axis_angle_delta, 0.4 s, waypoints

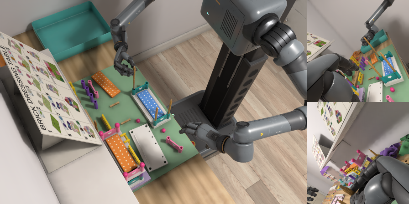R 463 -108 224, -30 95 -2, 95 30 -7, 4, tips 16 35 124, 24 54 125, 6 56 124, -14 43 56. L 392 309 256, 14 -31 -94, -37 87 -34, 96, tips 17 13 122, 29 -106 123, 6 -107 125, -18 -107 121. Base. Camera 860 647 1415, -29 -41 -86, -87 49 6

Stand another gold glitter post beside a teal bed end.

right position: 0.0 0.0 -0.3; rotation: 0.45 0.40 0.79 0.2; gripper: 0.0; thumb: 0.2 1.9 -0.7; index: -0.1 -1.3 -0.5; middle: 0.0 -0.8 -0.3; ring: 0.0 0.0 0.0
left position: 0.0 0.0 0.0; rotation: -0.29 -0.25 0.92 0.5
